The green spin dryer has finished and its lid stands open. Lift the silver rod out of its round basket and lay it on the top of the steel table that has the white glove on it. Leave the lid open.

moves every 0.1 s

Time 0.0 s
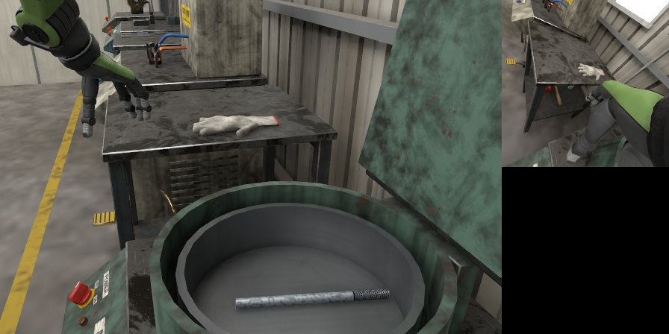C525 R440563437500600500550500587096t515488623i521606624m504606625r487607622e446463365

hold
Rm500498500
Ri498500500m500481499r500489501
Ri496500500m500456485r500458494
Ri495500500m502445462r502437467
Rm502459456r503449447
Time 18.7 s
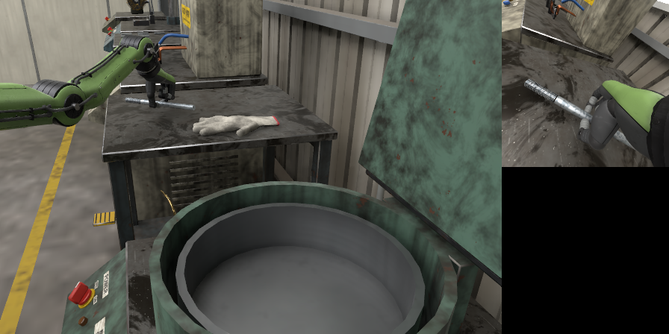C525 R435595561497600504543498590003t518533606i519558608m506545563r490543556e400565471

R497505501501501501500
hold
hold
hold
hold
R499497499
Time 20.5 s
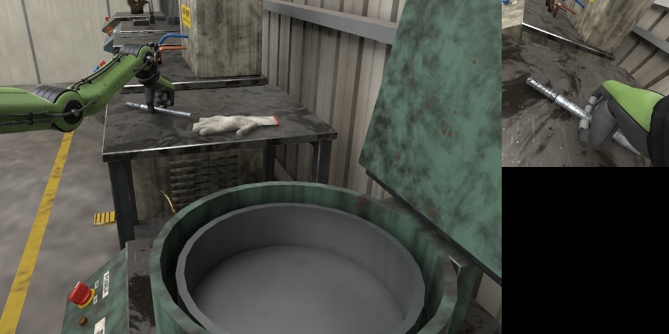C525 R434599561496600505544498590003t519533606i520558607m506545563r490543556e399568470

R499504500
R500504499
R500506499
R500498500
hold
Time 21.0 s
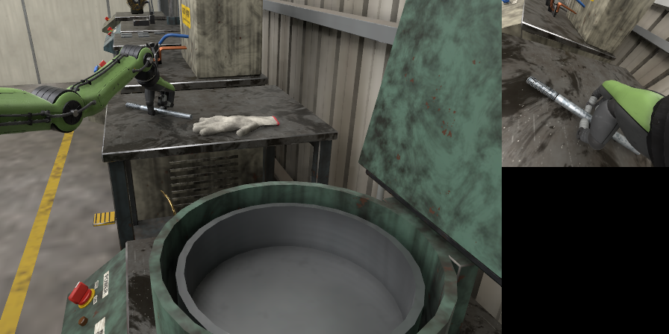C525 R434600561496600505544498590003t519533606i520558607m506545563r490543556e399568470

hold
hold
hold
hold
R499500500t501507497i501492496
Rt500501500i500499500
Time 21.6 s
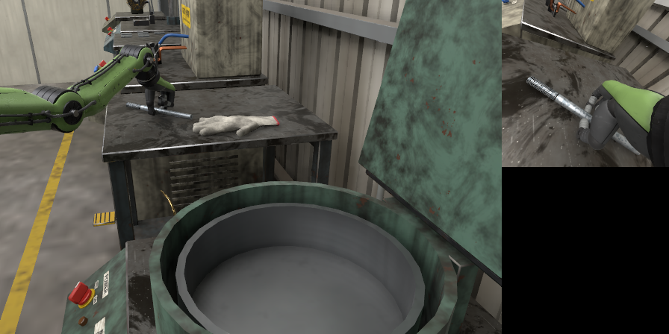C525 R434600561496600505544497590004t519533607i520559608m506545563r490543556e399568470

Rt500498500i500501500
Rt500497501i499502499
Rt500496500i500503499
R500500499t499492499i499508499m500499503r500499502
Rt497487500i498513500m500499506r500498506
Rt498489501r500497507
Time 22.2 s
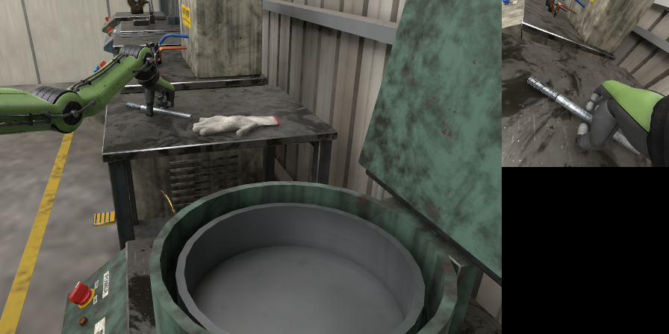C525 R434600561496600505544498590021t517521606i518570607m506544567r490541559e399568470

Rt499496500i498506500m500500506r500498506
Rm500500505r500499505
R500495500t499501499m500500504r500500503
R500486500m500500503
R499474498
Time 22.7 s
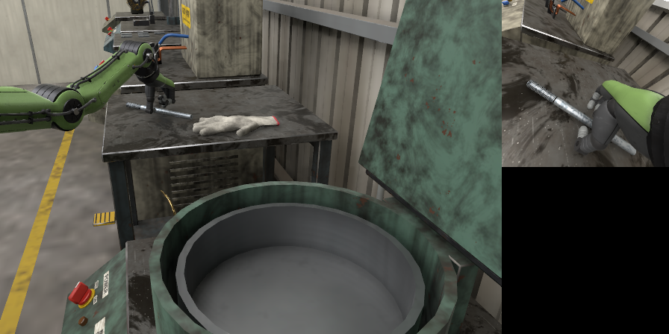C525 R434596561496600505544498590024t516520606i517574607m506544574r490540566e399567471

R497465494
R495460489
R493461485
R492467483
R492474483
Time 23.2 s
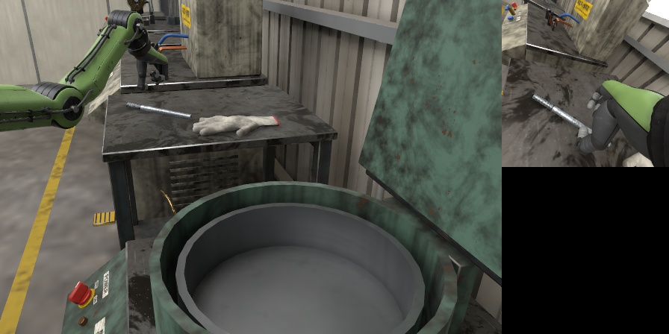C525 R431577554496600505544497590024t516520606i517574607m506544574r490540566e399566471

R493482485
R495488489
R496493493
hold
hold
hold
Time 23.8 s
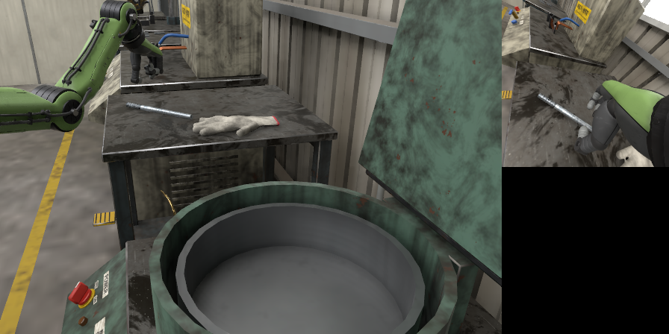C525 R429572549495600505544498590024t516520606i517574607m506544574r490540566e399568471

R500500500
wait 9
R500500501
hold
R500500500
hold
hold
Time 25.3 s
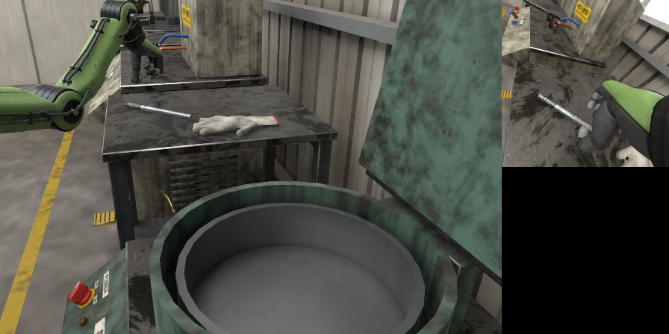C525 R430572549496600505544498590024t516520606i517574607m506544574r490540566e399567471

hold
hold
hold
hold
hold
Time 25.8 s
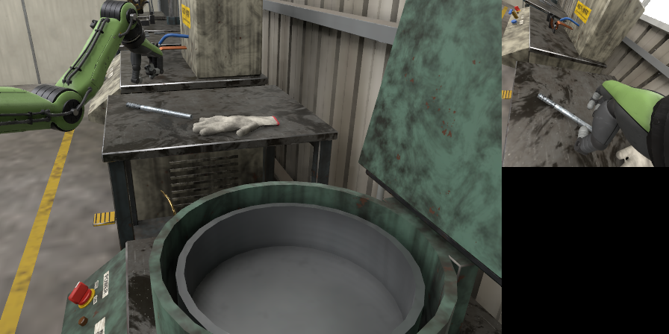C525 R430572549496600505544498590024t516520606i517574607m506544574r490540566e399567471

done
